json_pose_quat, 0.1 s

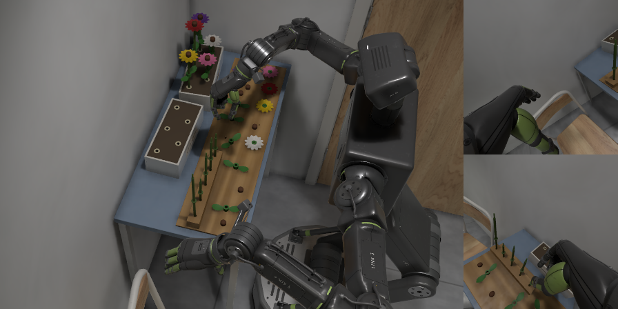R 448 -65 1022, -12 26 -96, 94 34 -2, 10, tips 15 29 125, 15 64 125, 6 44 74, -10 40 66, -22 39 60. L 382 447 1071, 0 0 -100, -100 0 0, 96, tips 15 12 123, 21 -106 124, 4 -106 125, -13 -107 122, -28 -104 102. Base. Camera 221 992 2254, 11 -60 -80, -97 -25 5
{"right": {"position": [0.448, -0.065, 1.022], "rotation": [0.124, -0.569, -0.810, -0.075], "gripper": 0.010, "thumb": [0.015, 0.029, 0.125], "index": [0.015, 0.064, 0.125], "middle": [0.006, 0.044, 0.074], "ring": [-0.010, 0.040, 0.066], "little": [-0.022, 0.039, 0.060]}, "left": {"position": [0.382, 0.447, 1.071], "rotation": [0.002, 0.707, -0.707, 0.000], "gripper": 0.096, "thumb": [0.015, 0.012, 0.123], "index": [0.021, -0.106, 0.124], "middle": [0.004, -0.106, 0.125], "ring": [-0.013, -0.107, 0.122], "little": [-0.028, -0.104, 0.102]}, "base": [0.000, 0.000, 0.000]}

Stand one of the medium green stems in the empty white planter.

{"right": {"position": [0.462, -0.055, 0.980], "rotation": [0.153, -0.533, -0.827, -0.092], "index": [0.015, 0.065, 0.125], "little": [-0.021, 0.039, 0.060]}, "left": {"position": [0.382, 0.448, 1.071]}}
